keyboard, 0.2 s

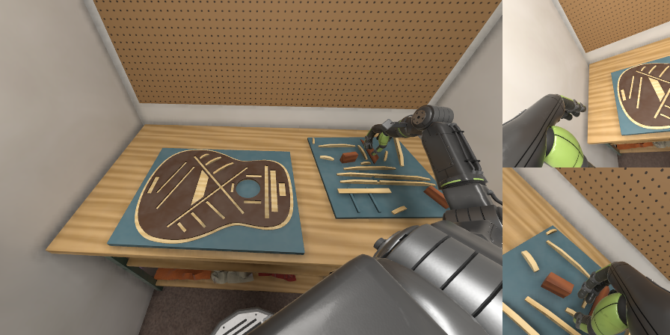R 458 464 549, 0 100 1, -10 -1 100, 19, tips 15 29 125, 23 64 125, 6 64 125, -10 40 66, -21 39 60. L -425 146 107, 16 99 4, 33 -2 -95, 96, tips 15 12 123, 21 -106 124, 4 -106 125, -13 -107 122, -28 -104 102. Base. Head -29 46. Camera 1433, 0 72 70, 100 0 0

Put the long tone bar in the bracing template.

R> d41 f6 s3 e2
